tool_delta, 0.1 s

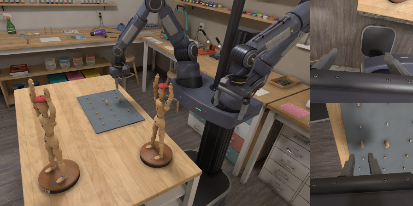R -168 584 1135, 0 100 1, -86 1 -52, 30. L 326 441 710, 0 100 0, -58 0 81, 110. Base. Camera 707, 4 52 85, 100 -7 0

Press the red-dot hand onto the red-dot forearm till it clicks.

R499500511500500500500 L500500500 B500500500
